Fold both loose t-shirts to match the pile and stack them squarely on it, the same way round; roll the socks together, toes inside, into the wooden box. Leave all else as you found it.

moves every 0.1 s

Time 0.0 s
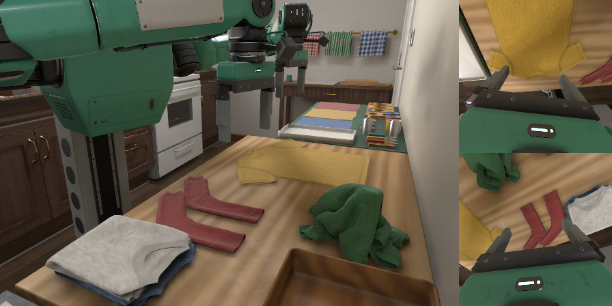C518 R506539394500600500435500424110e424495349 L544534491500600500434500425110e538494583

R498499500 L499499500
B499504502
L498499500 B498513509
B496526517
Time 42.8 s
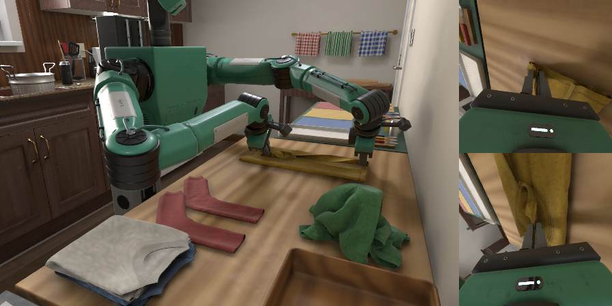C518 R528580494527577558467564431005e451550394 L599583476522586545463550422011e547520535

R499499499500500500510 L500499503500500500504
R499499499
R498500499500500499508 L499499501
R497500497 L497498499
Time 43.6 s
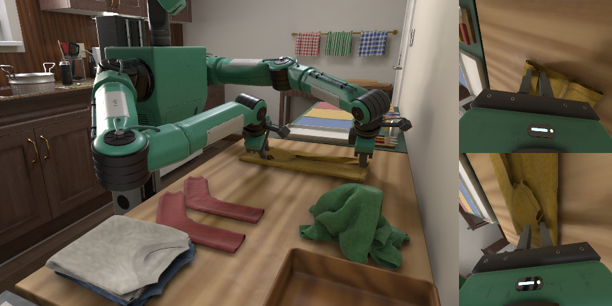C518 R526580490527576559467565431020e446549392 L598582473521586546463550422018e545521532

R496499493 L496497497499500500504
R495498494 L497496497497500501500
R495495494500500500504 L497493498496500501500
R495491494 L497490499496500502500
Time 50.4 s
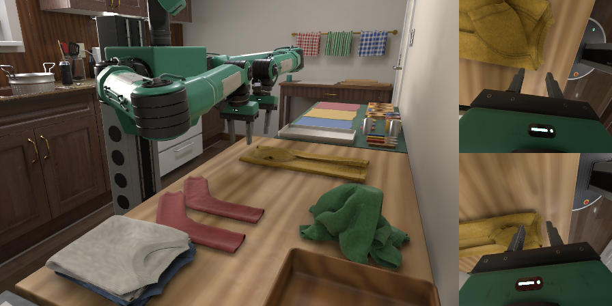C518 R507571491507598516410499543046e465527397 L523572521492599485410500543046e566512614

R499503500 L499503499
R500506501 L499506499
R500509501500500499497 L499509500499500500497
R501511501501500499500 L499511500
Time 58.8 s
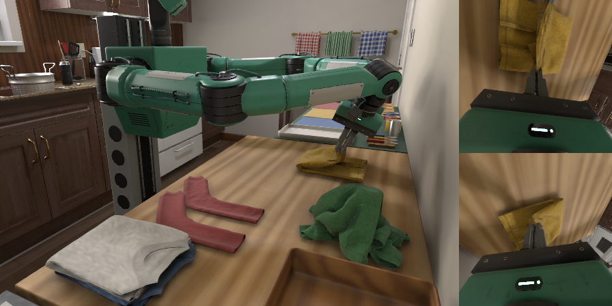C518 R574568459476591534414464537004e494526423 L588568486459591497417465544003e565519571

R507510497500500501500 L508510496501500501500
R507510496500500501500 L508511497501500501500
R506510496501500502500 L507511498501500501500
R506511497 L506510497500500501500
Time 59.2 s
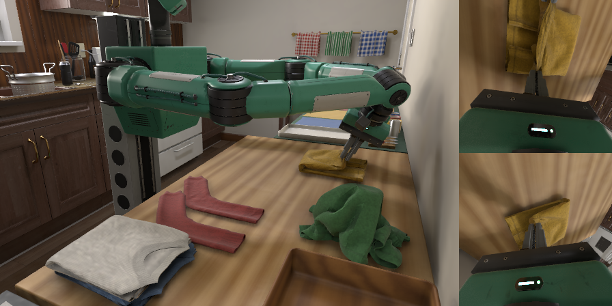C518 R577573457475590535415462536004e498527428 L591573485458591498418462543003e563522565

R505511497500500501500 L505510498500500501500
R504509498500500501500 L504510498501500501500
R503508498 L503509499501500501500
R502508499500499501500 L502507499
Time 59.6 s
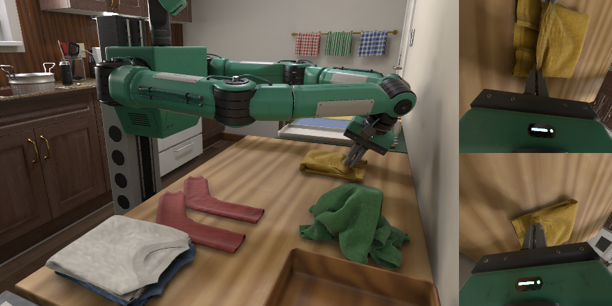C518 R580577456473590535415461536004e500529433 L593578483456590499419461543003e561525559

R501506499 L501505500500500501500
L500503501
R498500501500500500500
hold
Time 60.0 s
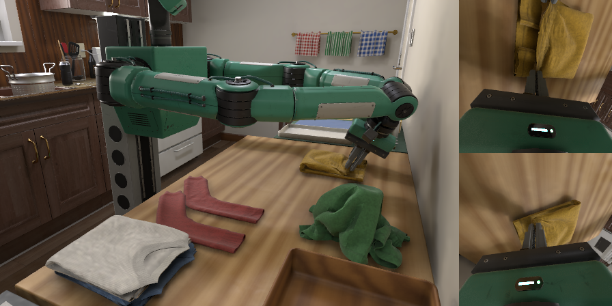C518 R580579456472589535416460535004e502530435 L594579483455589499419460543003e560526557

hold
hold
hold
hold
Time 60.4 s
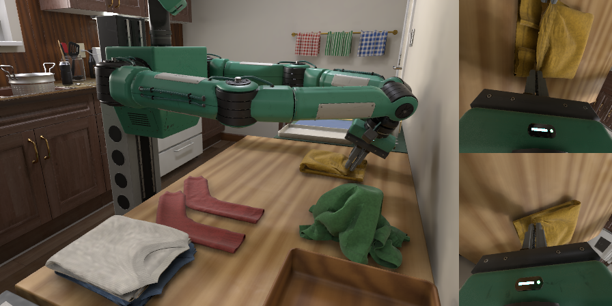C518 R580579456472589535416460535004e502530435 L594579483455589499419460543003e560526557

L498498502
hold
hold
hold
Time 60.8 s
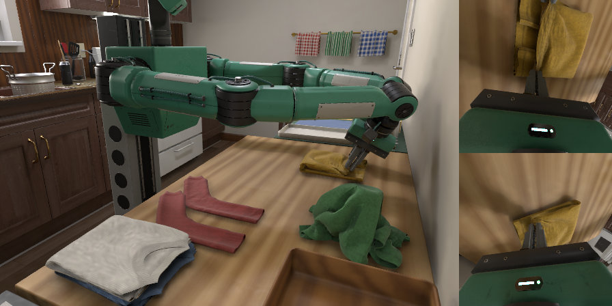C518 R580579456472589535416460535004e502530435 L594579483455589499419460543003e560526558

hold
hold
hold
hold
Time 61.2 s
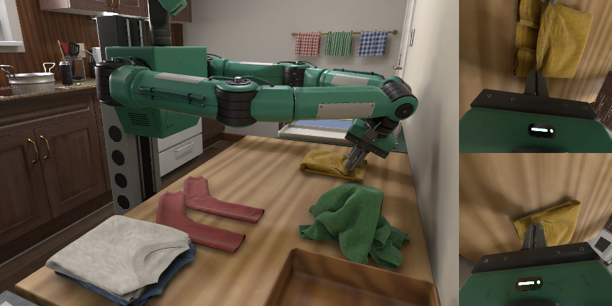C518 R580579456472589535416460535004e502530435 L594579483455589499419460543003e560526558

hold
hold
hold
hold
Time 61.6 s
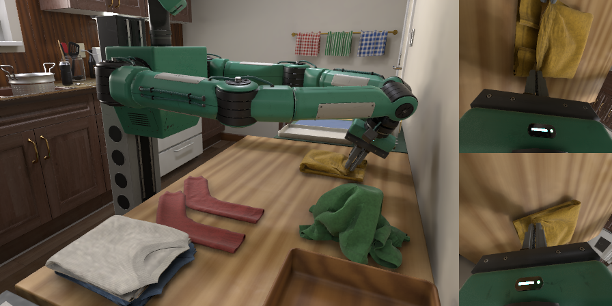C518 R580579456472589535416460535004e502530435 L594579483455589499419460543003e560526558

hold
hold
hold
hold
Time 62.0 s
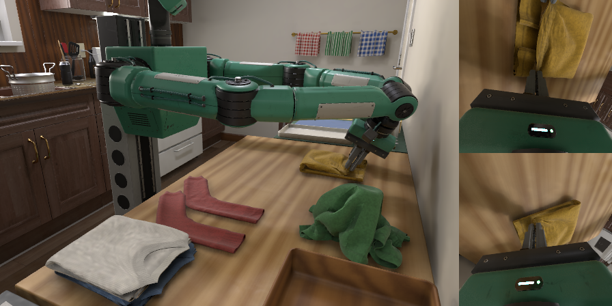C518 R580579456472589535416460535004e502530435 L594579483455589499419460543003e560526558

hold
hold
hold
hold
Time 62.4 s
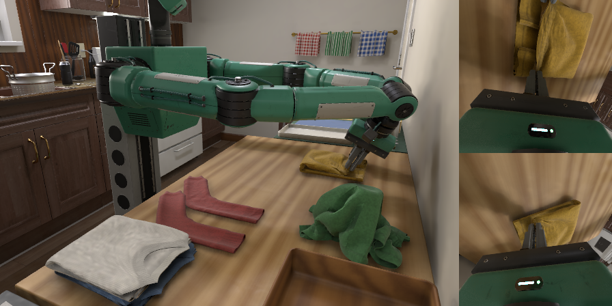C518 R580579456472589535416460535004e502530435 L594579483455589499419460543003e560526558

hold
hold
hold
hold
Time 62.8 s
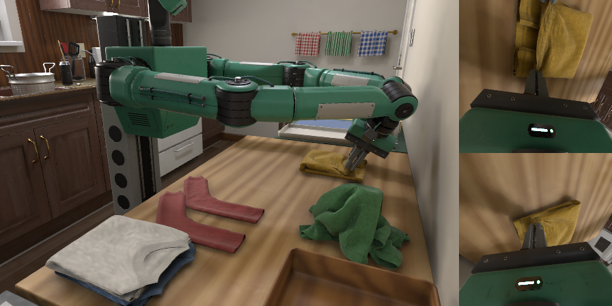C518 R580579456472589535416460535004e502530435 L594579483455589499419460543003e560526558

hold
hold
hold
hold
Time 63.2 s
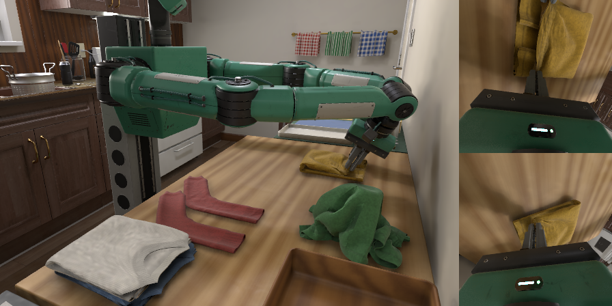C518 R580579456472589535416460535004e502530435 L594579483455589499419460543003e560526558

hold
hold
hold
hold
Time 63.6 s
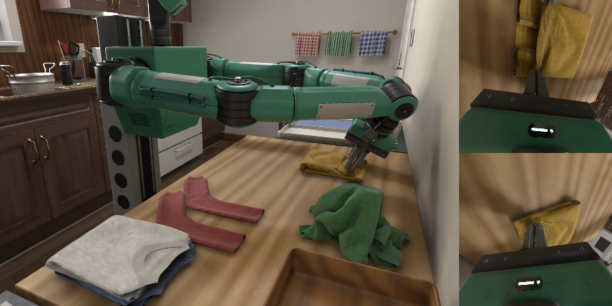C518 R580579456472589535416460535004e502530435 L594579483455589499419460543003e560526558

hold
hold
hold
hold
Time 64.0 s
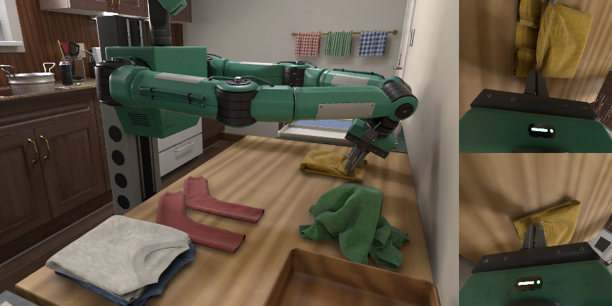C518 R580579456472589535416460535004e502530435 L594579483455589499419460543003e560526558

hold
hold
hold
hold
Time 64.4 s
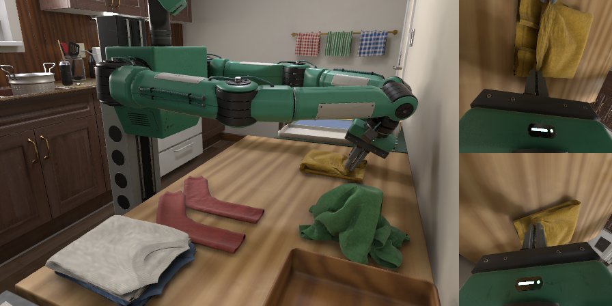C518 R580579456472589535416460535004e502530435 L594579483455589499419460543003e560526558

hold
hold
hold
hold
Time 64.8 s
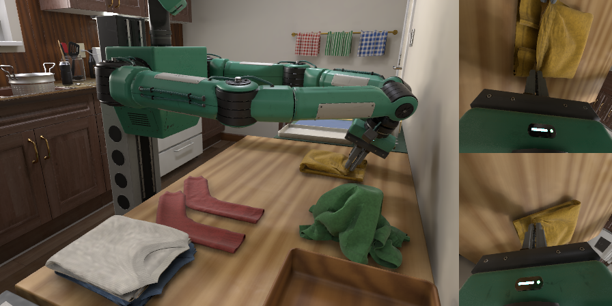C518 R580579456472589535416460535004e502530435 L594579483455589499419460543003e560526558

hold
hold
hold
hold
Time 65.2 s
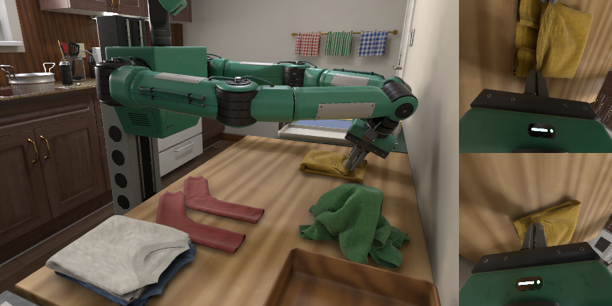C518 R580579456472589535416460535004e502530435 L594579483455589499419460543003e560526558

hold
hold
hold
hold
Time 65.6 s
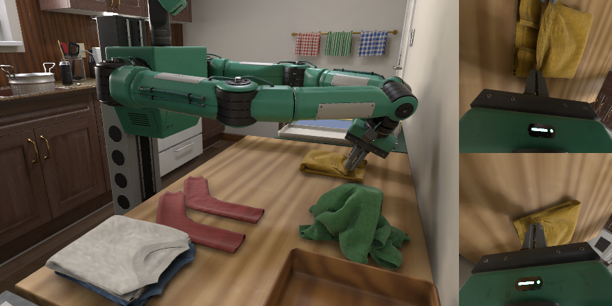C518 R580579456472589535416460535004e502530435 L594579483455589499419460543003e560526558

hold
hold
hold
hold
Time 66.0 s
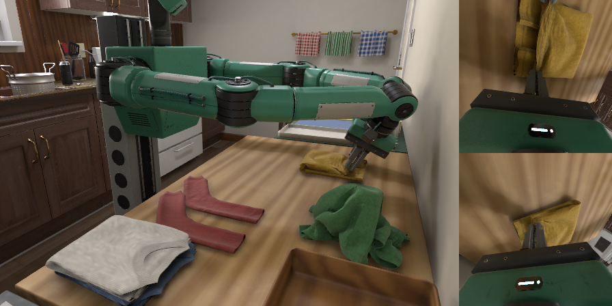C518 R580579456472589535416460535004e502530435 L594579483455589499419460543003e560526558

hold
hold
hold
hold
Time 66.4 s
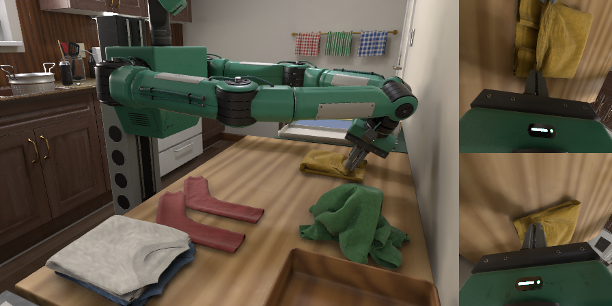C518 R580579456472589535416460535004e502530435 L594579483455589499419460543003e560526558

hold
hold
hold
hold
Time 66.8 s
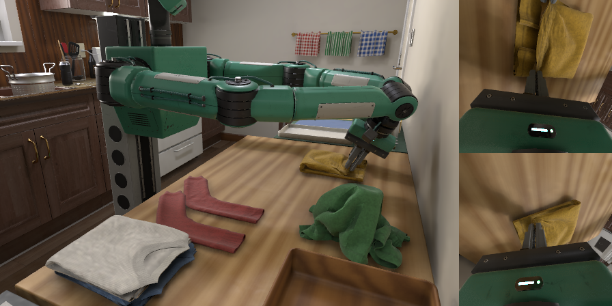C518 R580579456472589535416460535004e502530435 L594579483455589499419460543003e560526558

hold
hold
R500499499 L500499501
R502499499500500499500 L501499500500500499500
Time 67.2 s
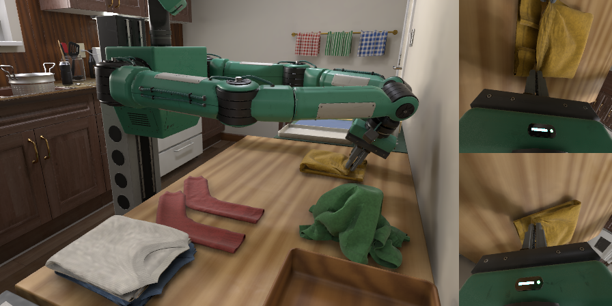C518 R581579455472589536415460535004e502530435 L595579483455589499419460543003e560526557

R503499499499501498500 L503500499499500497500
R503499499498501497500 L504499499499500497500
R502499499 L503499500499500498500
R501499499499500498510 L501499500499500498510
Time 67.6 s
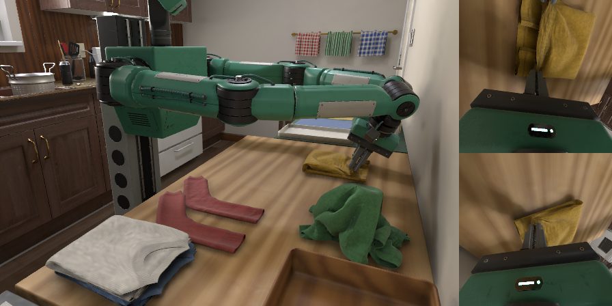C518 R583579455475591534415463537004e502529436 L596579482458591497418463544003e560526556

R500499499499500498504 L501499501499500498505
R499499500
R499499500 L498499501500500499504
R499500500500500499509 L499499500500500499508
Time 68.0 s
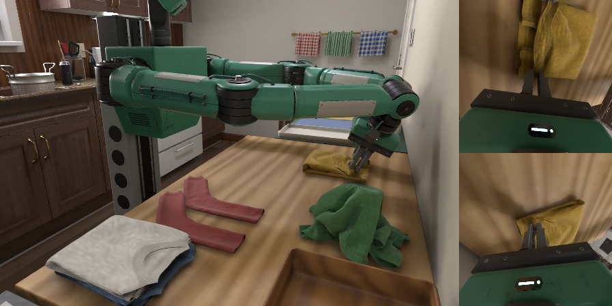C518 R584579454477591534414465537006e502529435 L597579482460592497417466544015e560525558

R499500500
R499500500499500499509 L499500500499499499500
R501499500498500497500 L501500500499499497500
R503499499498501496500 L503500500498500496500
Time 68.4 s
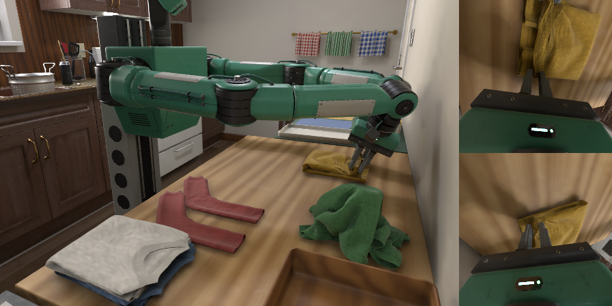C518 R585580454480593532413469538016e501529434 L598580481463593495416469544015e561525558

R504499498499501496500 L504499498498500496500
R505500497498500496500 L506499498498500496504
R507500497498500496500 L506499497498500496500
R507499497498500497503 L507499497499499496500
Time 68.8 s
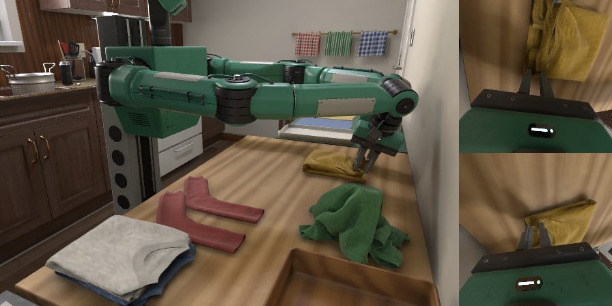C518 R588580452486594530412474539017e501528434 L601580480468595492414475544019e561525559

R506499497498501497500 L507500497499499496500
R506499497498501496500 L506500497498500497500
R505499497498500496500 L505499497498500497500
R505498498498500496503 L505498498498499496503e499496496
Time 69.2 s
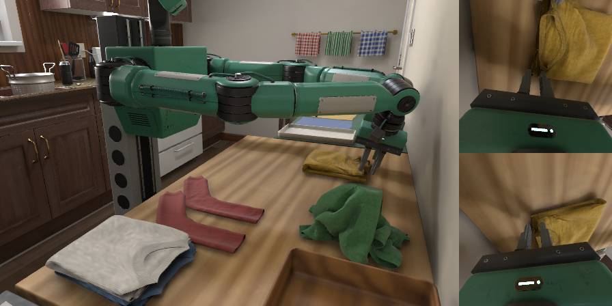C518 R591580451490596527411479540019e502528435 L604580478472596490413479544019e560525557

R504496498499501496500 L504496499498499496500
R503493498499501497500 L503493499498500496500
R503490498498500497500 L502491499499500497500
R503489499498500497500 L503488499499499497503
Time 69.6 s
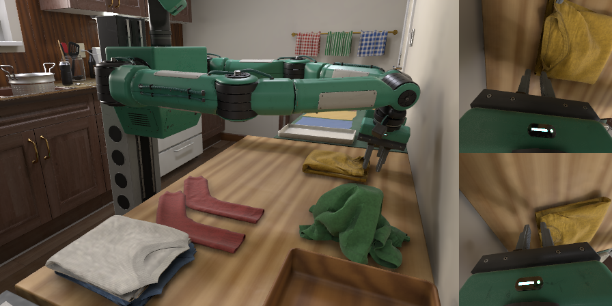C518 R593577450496597525410486541022e502526434 L607577477478597488411486544025e561522559

R502487499499500497500 L503487499498499497500
R501486500499500497506 L502486500498500497504
R497487501498501496500 L497487502499500497500
R493488503498501496505 L493488503499500497504
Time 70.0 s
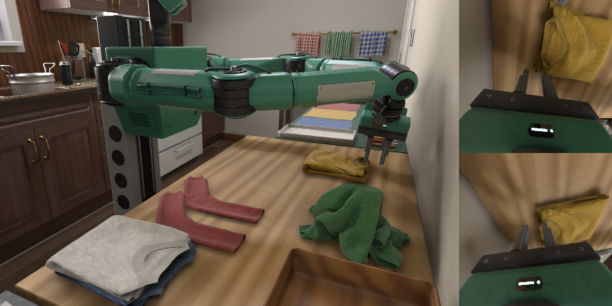C518 R593572450501597522410491542033e500523431 L607572477483597485411491544033e562519562

R491489503499500497500 L491488503498500497500
R491489504499500497503 L491488504498499497504
R492489505499501497500 L492490505499499497500
R492489504499500497505 L491489504499500497504
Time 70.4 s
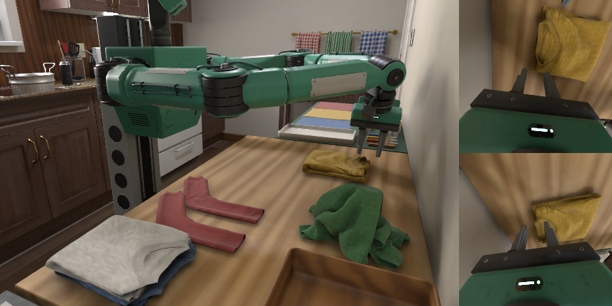C518 R590567451506598521410496543041e495522424 L604567479488598483410496543041e564516570

R491489504499500497500 L491488504498500497500
R492489504499500498500 L492489504498500497500
R495492502499500499500 L495494503
hold
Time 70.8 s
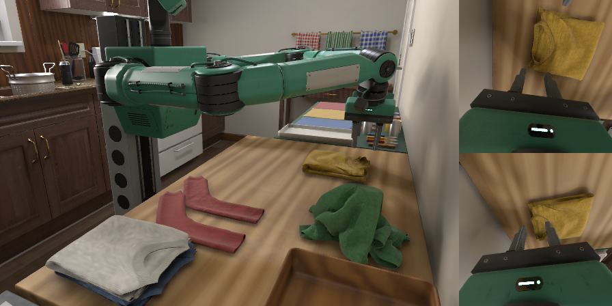C518 R588564452509598519410500543041e492520421 L601564480491598481410500543041e565513575

hold
hold
R492499505499500498500 L491499503499500498500e501496506
R485499509498500496504 L484498506499500496504
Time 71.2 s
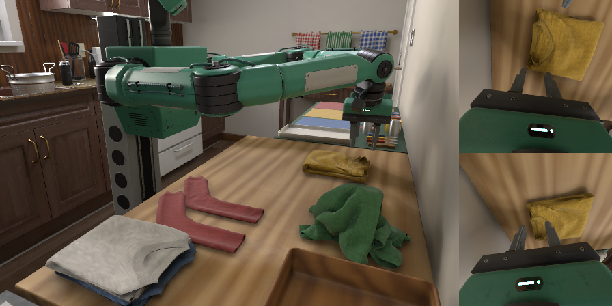C518 R586564454510598518410502543043e491520419 L599565481493598481410502543042e566512577

R481499510498500495500 L481498509498500495500
R480499511498500495503 L480500509497500495503
R479501512498500495500 L479501510497500495500
R479501513498500494503e486500486 L477501510498500495504
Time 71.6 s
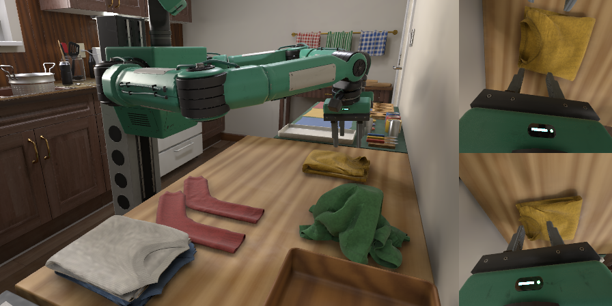C518 R578564458517597515410509543048e484521411 L592565484500597477410510543048e567511588

R478501513497500494500e486498487 L477501510497500494500
R478501513497500493504 L477501509496500493503
R479503512497500493500 L477502510497500493500
R480503510497500493500 L479503509497500493500e499495515
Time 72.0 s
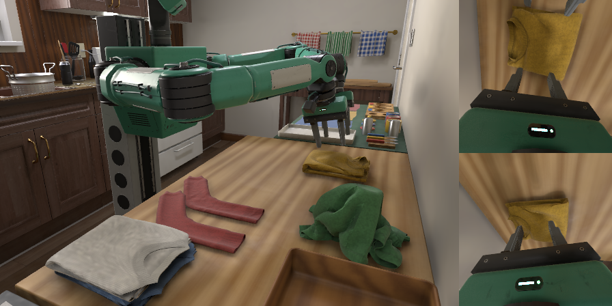C518 R568566464529595510412523542055e476520405 L581566489512595472412523542055e567509597

R481503509497500493500 L482503508497500493500
R483504508497500494500 L483503508497500494500
R485506508497500494500 L484506508497500494500
R486508507497500494500 L486508507497500494503
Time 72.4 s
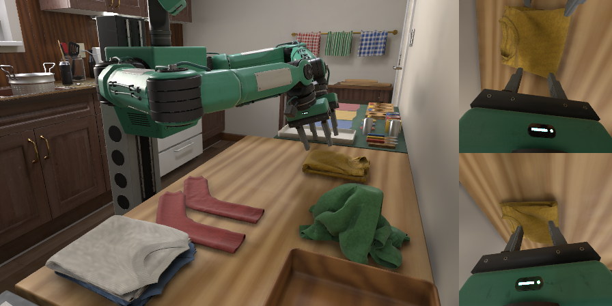C518 R561568467539592505415534540055e471521401 L574568492521592467415534540055e567508603

R487508506497500494500 L488508505497500494500
R489508505497500494500 L488509505498500494500
R491510504497500495500 L490510505498500495500
R492510504498500496500 L492509504498500495500
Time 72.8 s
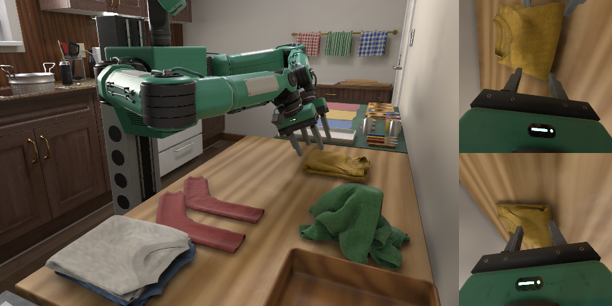C518 R557573469547589501418543539055e469523399 L569573494529589464418543539058e567509606

R493508504498500496500 L494508503498500496500
R495506503498500496500 L495506502498500497500
R497503501 L497503502499500498500
hold
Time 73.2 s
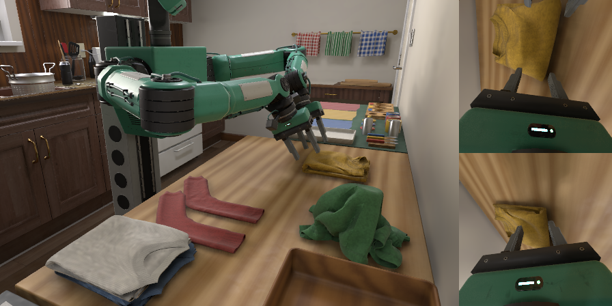C518 R555575470550586499420547538055e468525399 L568575495533586462420547538058e567511607

L499499500
hold
hold
hold
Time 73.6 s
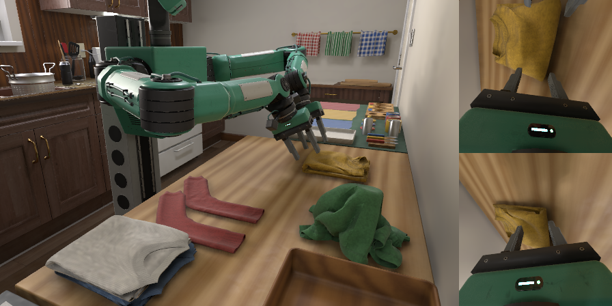C518 R555575470550587499420547538055e468525399 L568575495532587462420547538058e567511607

hold
L500500500
hold
hold
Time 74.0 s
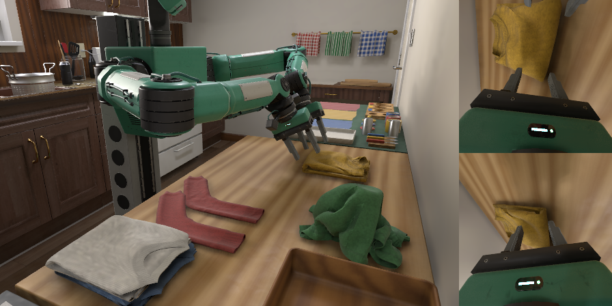C518 R555575470550587499420547538055e468525399 L568576495532587462420547538058e567511607

hold
R499501500 L499500500
R500503500 L499502501
R500505500 L500505501
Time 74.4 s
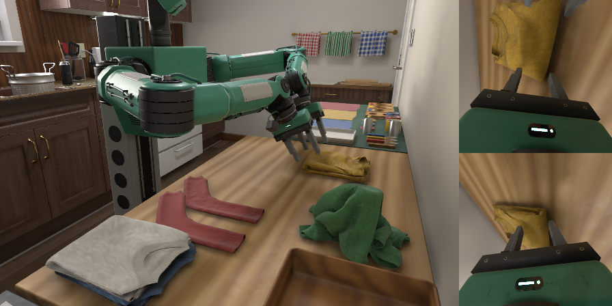C518 R555576470550587499420547538055e468526399 L568576495532587462420547538058e567511607

R500506500 L501506501
R500507499 L501507500e501502499
R500508499 L501508500
R500508499 L501508501
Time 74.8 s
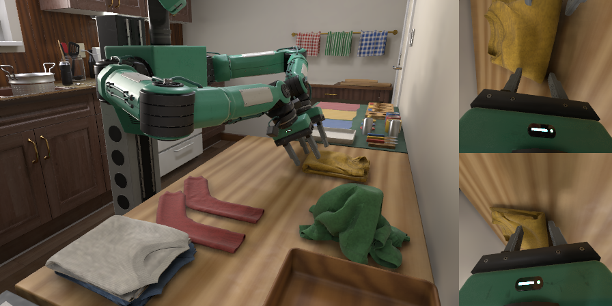C518 R556579470550587499420547538055e467527399 L569579495532586462420547538058e567513606

R500508499 L501508501
R500505499 L501505501
R500503500500500500495 L500503500500500500493
R500502500 L500502500
